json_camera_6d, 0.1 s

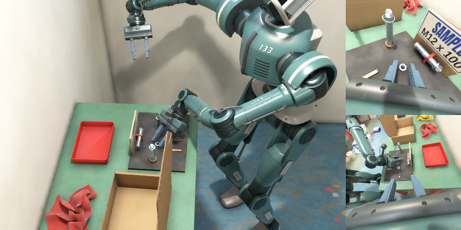R -130 -239 1828, 11 99 -3, -99 11 -2, 40. L -58 105 1803, -56 82 14, -66 -54 53, 30. Base. Camera 1413, -2 -69 -73
{"right": {"position": [-0.130, -0.239, 1.828], "rotation": [0.017, -0.035, -0.999, -0.994, 0.109, -0.020], "gripper": 0.040}, "left": {"position": [-0.058, 0.105, 1.803], "rotation": [-0.505, -0.203, -0.839, -0.657, -0.539, 0.526], "gripper": 0.030}, "base": [0.000, 0.000, 0.000]}

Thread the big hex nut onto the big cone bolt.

{"right": {"position": [-0.130, -0.239, 1.828], "rotation": [0.017, -0.035, -0.999, -0.994, 0.109, -0.020], "gripper": 0.040}, "left": {"position": [-0.059, 0.098, 1.796], "rotation": [-0.498, -0.159, -0.853, -0.684, -0.533, 0.498], "gripper": 0.030}, "base": [0.000, 0.000, 0.000]}
